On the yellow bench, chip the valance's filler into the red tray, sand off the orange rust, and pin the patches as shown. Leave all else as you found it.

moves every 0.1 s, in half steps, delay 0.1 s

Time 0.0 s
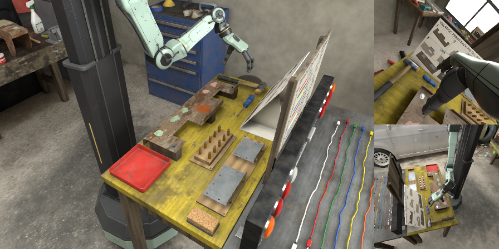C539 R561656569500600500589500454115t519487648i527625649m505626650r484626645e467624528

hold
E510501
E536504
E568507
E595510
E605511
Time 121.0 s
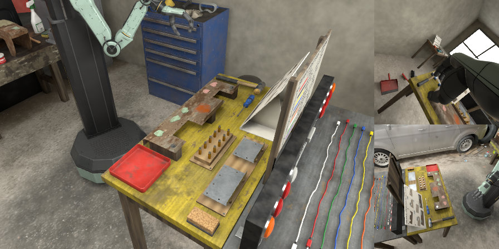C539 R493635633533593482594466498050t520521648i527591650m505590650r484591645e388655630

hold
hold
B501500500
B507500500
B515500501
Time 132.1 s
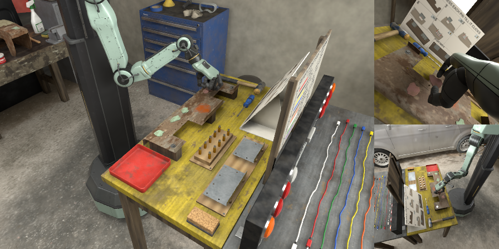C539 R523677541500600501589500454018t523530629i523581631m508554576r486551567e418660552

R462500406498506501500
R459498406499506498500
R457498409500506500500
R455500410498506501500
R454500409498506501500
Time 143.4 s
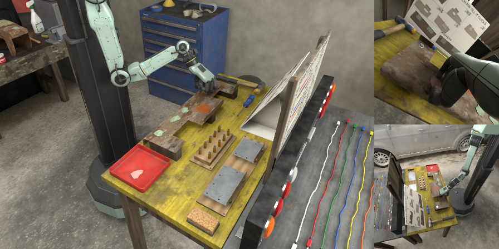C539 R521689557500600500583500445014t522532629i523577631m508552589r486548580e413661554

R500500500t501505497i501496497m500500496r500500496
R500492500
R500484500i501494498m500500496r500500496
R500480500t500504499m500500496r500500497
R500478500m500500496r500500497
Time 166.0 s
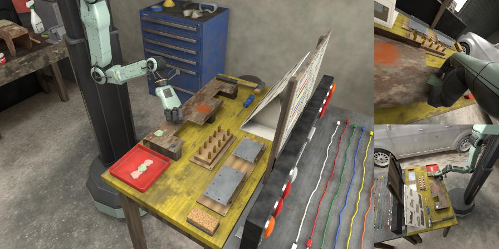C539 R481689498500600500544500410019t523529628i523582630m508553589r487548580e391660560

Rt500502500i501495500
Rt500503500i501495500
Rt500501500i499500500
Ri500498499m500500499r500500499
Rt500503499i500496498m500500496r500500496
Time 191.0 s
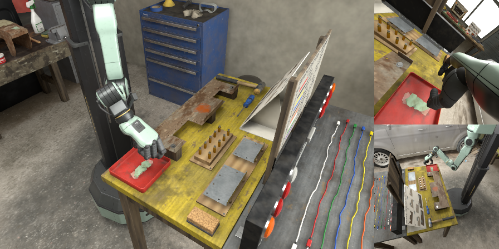C539 R461675429500600500583500444028t522523629i522589631m508553590r487548579e418657516

hold
hold
hold
hold
hold
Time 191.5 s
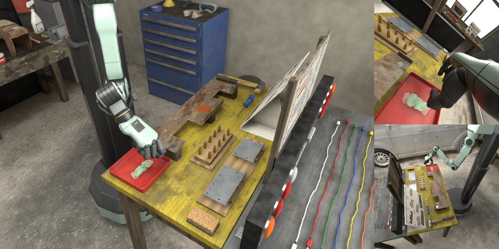C539 R461675429500600500583500444028t522523629i522589631m508553590r487548579e418657516

hold
R513500486t500499500i500501500
R526496469t499499501i499501501
R541492451t499497504i499503504
R554492437t499498503i499502503
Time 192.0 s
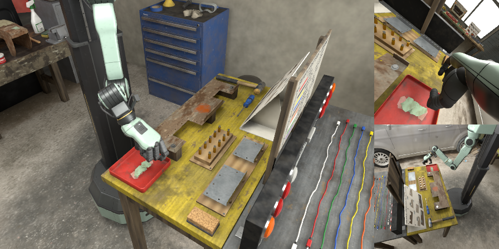C539 R465675424500600500583500444030t522522630i522590631m508553590r487548579e419656513

R562492427t498497506i499503506
R566490425t498499502i500501502
R566488423t496496507i499503506
R566490423t499499502i500501501
R559494429499506498500t499496506i499504506
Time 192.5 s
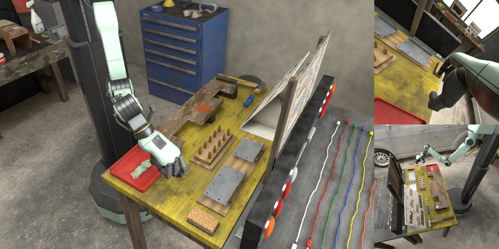C539 R482672403499600501583501445037t518518638i520595639m508553590r487548579e428647493

R551496441498512497500t502495509i500502508
R534500459497522495500t501495508
R519502477498530492500i500502504
R512506484498534492500t500498501
R512508484499536494500t500499500
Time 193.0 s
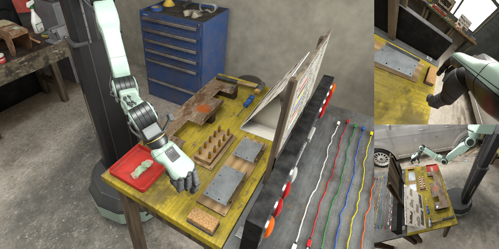C539 R493672391504600501571498430044t520512647i520599648m508553590r487548579e435639484

R513510486499536494500
R513510486499536494500
R511510487500536493500
R511510487501534495500
R510512485500534496500
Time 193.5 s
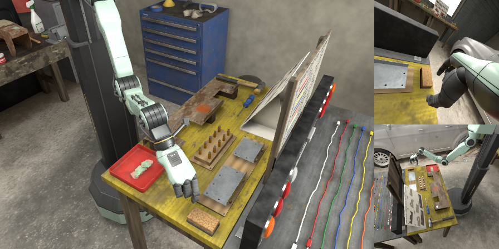C539 R496675387510599500543496410046t520511647i520600648m508553590r487548579e438641487

R511512487499534494500
R510512490499534494500
R508510491500536496500
R508510491501536495500
R507512492500534493500
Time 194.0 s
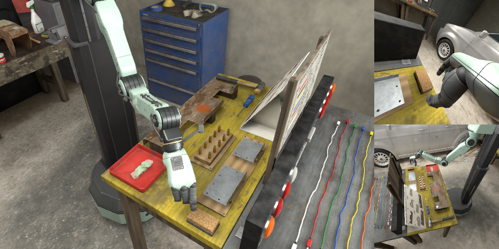C539 R499678383515599496510495401046t520511647i520600648m508553590r487548579e442640489

R507510492499534494500
R507510492501534495500
R509510492501534495500
R509510492500534496500
R508510491501534495500
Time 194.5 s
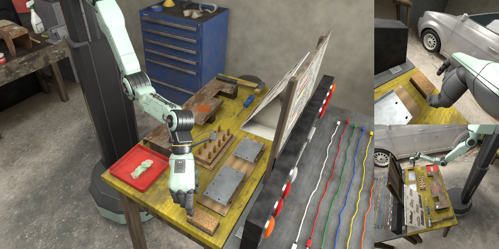C539 R501681380520598492476496403046t520511647i520600648m508553590r487548579e447638488

R508510491501534495500
R507508492500532496500
R506508494500528496500
R505506497501522497500
R503504498502514499500
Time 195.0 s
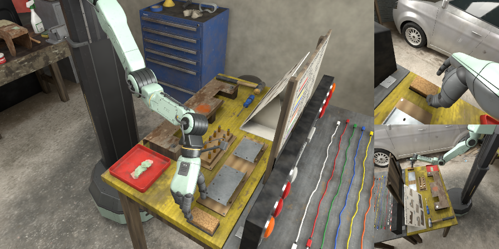C539 R503684378522597486448499414046t520511647i520600648m508553590r487548579e453632485

hold
R500500500500502500500
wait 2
Ri500501500
Rt500498501i501504502m499500505
Rt500490502i504510503m499501523
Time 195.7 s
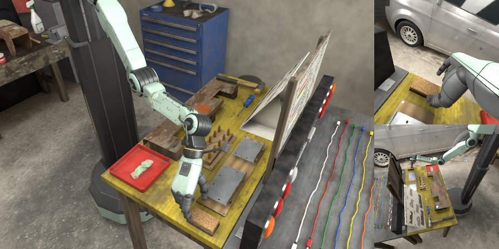C539 R504684378521597485444500417046t520511647i520600648m508553590r487548579e455630484

Rt500483502i506518502m498526548
Rt500481500i509520500m500564552
Rt500487499i507513499m501562534
Rt500492499i505506499m502542510
Rm501520500
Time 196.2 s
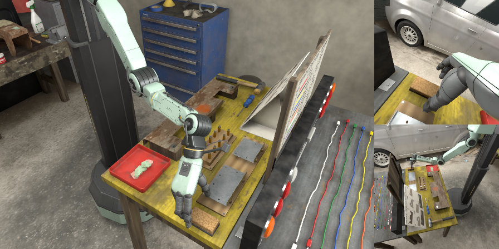C539 R504684378521597486444500417105t519490648i529624649m507606650r487548579e455630484

R500500500
Rt500502501i500498501m500496500
Rt500505501i500495501m500489500
Rt500508501i500492500m500488500
Rt500510501i500491500m500490500
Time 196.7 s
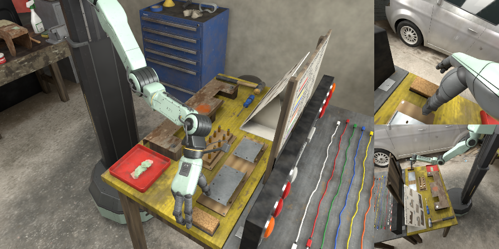C539 R504684378521597486444500417112t519488648i531622650m508617650r487548579e455630484

Rt500510500i500490499m500490500
Rt500507500i500490500m500489500
Rt500505499i500490500m500495500
Rt500503498m500496500
Rt500506500i500495500
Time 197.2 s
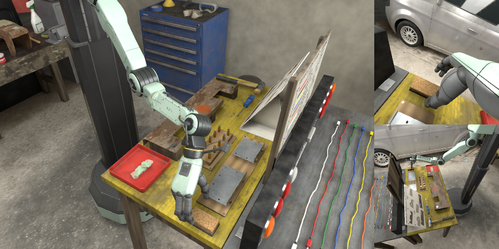C539 R504684378521597485444500417083t520502649i531606650m508602650r487548579e455630484

Rt500509500i500497500
Rt500503500i500497500m500498500
Rt500499500i500499500m501500500
Rt500501500
Ri500499500m500499500
Rt500507500i500497500m500497500r500500498
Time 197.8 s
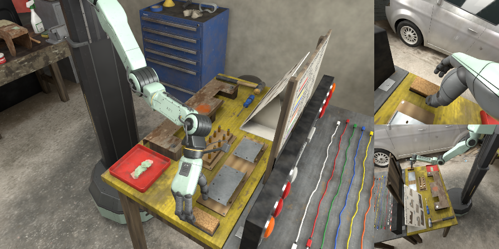C539 R504684378521597486444500417073t519508649i531601650m508600650r487548579e455630484

Rt500501500i500499500m500501500r500500501
Rt500501500i500501500r500500501
Rm500502500
hold
hold
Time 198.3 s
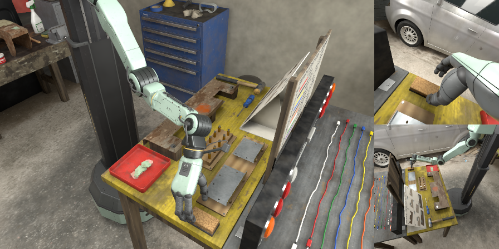C539 R504684378521597486444500417069t520512649i531600650m508601650r487548580e455630484

R507510496
R514524492
R519534489500498500500t500501500i500499500m500499500
R517540490
R510536494499500498500
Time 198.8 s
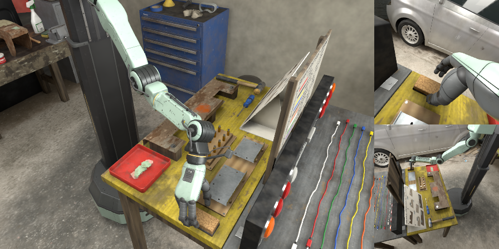C539 R507690376521597486445500416069t520512649i531600650m508600650r487548580e457627481

R503530498
R500524500
R498520501
R500512500
R500504500
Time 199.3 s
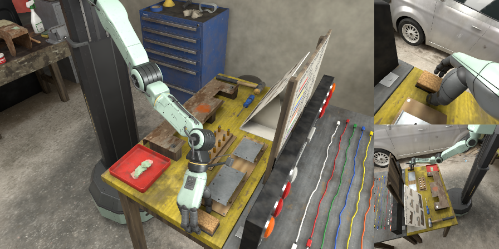C539 R508697375522597486445500416068t520513649i531600650m508600650r487548580e459623479

hold
Rt500501500i500498500m500498500
Rt500504500i500495500m500495500
Rt500508500i500492500m500492500
Rt500510500i500490500m500490500
Rt500511500i500489500m500489500
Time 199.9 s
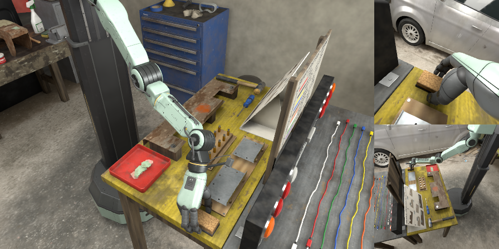C539 R508698375522597485445500416059t520516649i531595650m508595650r487548580e459623479

Rt500509500i500495500m500495500
Rt500499500i500499500m500499500
Rt500509498i499496499m500496498r500500498
Rt501519496i499491498m499491497r500500496
Rt502527493i499487497m499488496
Rr500500496
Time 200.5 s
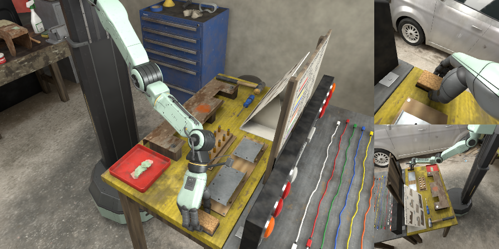C539 R508698375522597486445500416045t519523649i530587650m508588650r487548577e459623479

Rt502527494i499485497m500486496r500500497
Rt502526494r500500497
Rr500501497
hold
R500496500t502526494i499486497r500501497
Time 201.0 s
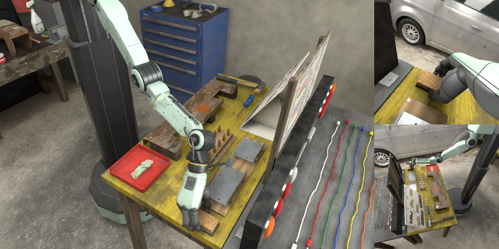C539 R508698375522597486445500416044t519524649i531587650m508587650r487549572e459623479

R500480500
R500460500t502525494r500501497
R500434500
R499414503
R501404513i498487497r500501499
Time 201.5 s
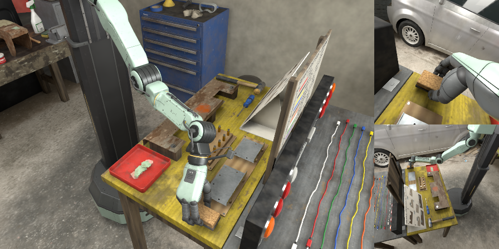C539 R508686375522596485445500417044t520524649i531587650m509587650r487550568e458626480

R501414530503498501500
R500448548503484501500
R500482564500472500500
R498498582500468500500
R499500591500466500500
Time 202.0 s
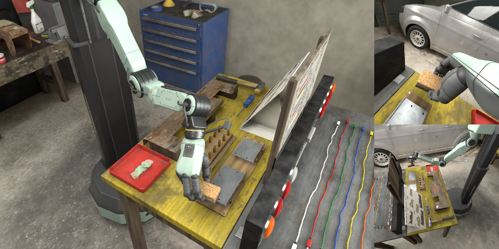C539 R508671388524596488457500410044t520524649i531587650m508587650r487551568e454635489

R501502598501466502500
R501502606503464501500
R501502606502464499500
R500502604502464499500
R501502606503464501500
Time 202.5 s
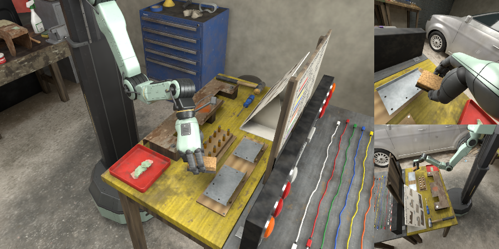C539 R508671417526596496489499401044t520524649i531587650m508587650r487551568e442650508

R501502606503464501500
R501502606502464499500
R501502606502464499500
R502502607503462501500
R502502607503462501500
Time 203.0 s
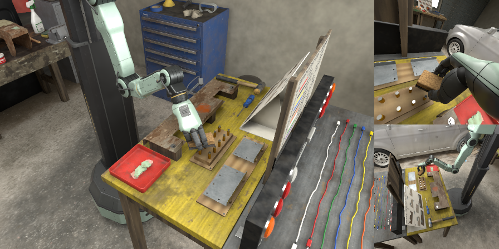C539 R508671446525597505523499403044t520524649i531587650m508587650r487551568e430658524

R501502606502464499500
R503500605502464499500
R503500606503464501500
R502502607503464501500
R502502607503462501500
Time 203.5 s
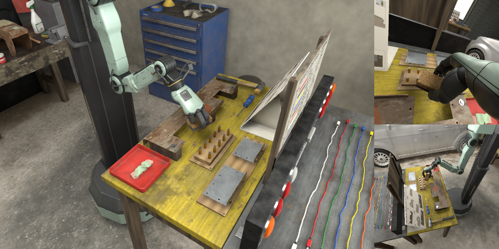C539 R509671476522597513555499416044t520524649i531587650m508587650r487551568e419661537

R503502605502462499500t503525494
R502500605502464499500
R502500607503464501500
R501516587503470501500
R502534556503480501500
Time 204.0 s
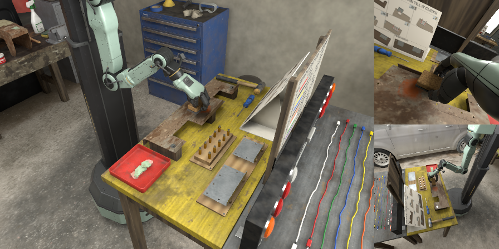C539 R509671506516597519580499440044t520524649i531587650m508587649r487551568e409661544

R503544529504490500500
R501546509
R498540501
R498532501499500498500
R500520500
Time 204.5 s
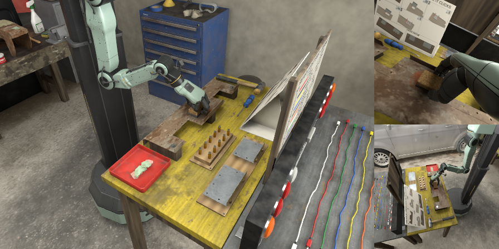C539 R509683511514597522583500445044t520524649i531587650m508587649r487551568e403660548

hold
R500510500501500502500t502527494i499486498m499488497
hold
hold
hold
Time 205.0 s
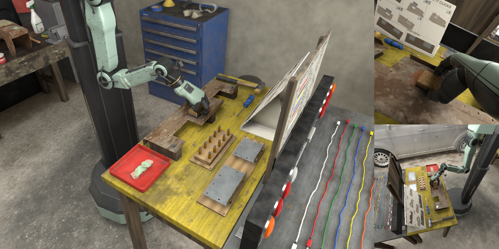C539 R509683511515596522584499445044t521523649i531586650m508586649r487551568e402660548

Rt501526494i498487497
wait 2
R521512532
R542512566
R550512579
R545512571
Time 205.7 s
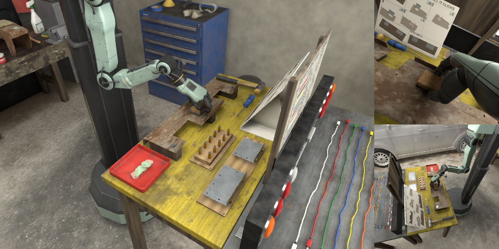C539 R514683517515596521583499445044t519523648i530586650m508586649r487551568e403660546

R510512517
R472512459
R449512428
R451512431
R489512485
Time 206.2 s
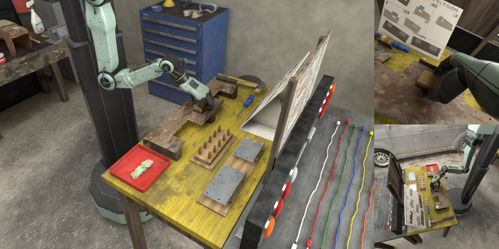C539 R513683517515596522584499445044t521523649i530586650m508586649r487551568e402660547

R530512545
R548512576
R545512571
R509512516
R469512458
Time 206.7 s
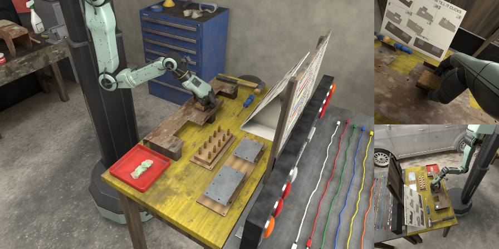C539 R519683525515597521583499445044t519523648i530586650m508586649r487551568e405661545

R449512428
R454512432t499526494i499487497
R489512485
R529512546
R548512576
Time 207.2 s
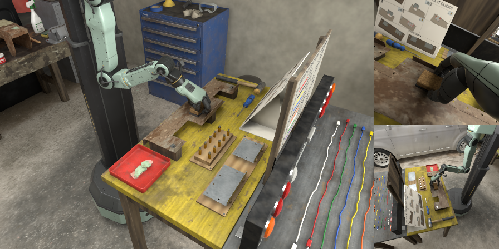C539 R511683514516596522583499445044t520523648i530586650m508586649r487551568e402660548

R545512571
R509512516
R471512457
R449512428
R452512433
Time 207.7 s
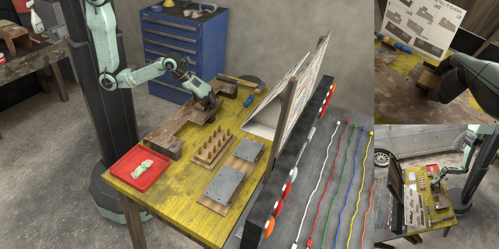C539 R516683521515597521584499445044t520523648i531586650m508586649r487551568e404661546

R489512485t501527494
R528512544
R548512576
R545512571
R509512516
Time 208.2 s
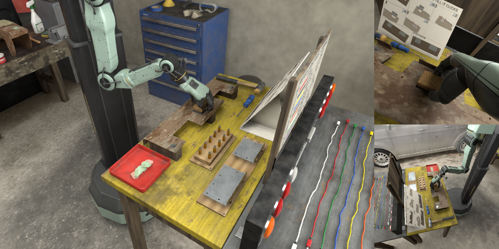C539 R516683521515597521583499445044t518523648i531586650m508586649r487551568e404661545

R472512459
R450512429
R448512426
R469512453
R488510484
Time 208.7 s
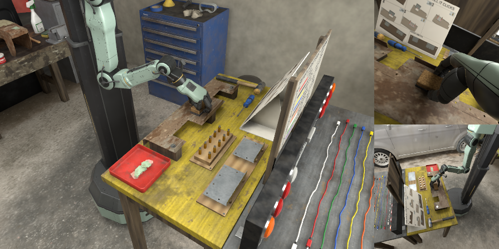C539 R511683513516596522584499445044t521523648i531586650m508586649r487551568e402660548

hold
hold
R497492499
R498472497
R501446481
